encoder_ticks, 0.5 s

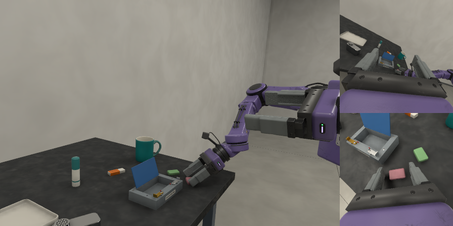R joints 98 80 49 131 -7 56 76, 503 -297 22, 79 1 -61, 1 -100 0, 68. L joints 139 70 47 141 -10 18 128, 467 65 327, 64 -76 -7, -69 -62 37, 94. Torso joints 745. Camera 720 495 391, -16 -97 -17, -99 16 5
3168,2956,2608,3534,1971,2680,2918,68,3630,2840,2583,3656,1930,2250,3504,94,745

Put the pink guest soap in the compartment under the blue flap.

3167,2954,2608,3533,1970,2679,2920,56,3630,2841,2584,3656,1930,2250,3504,94,745
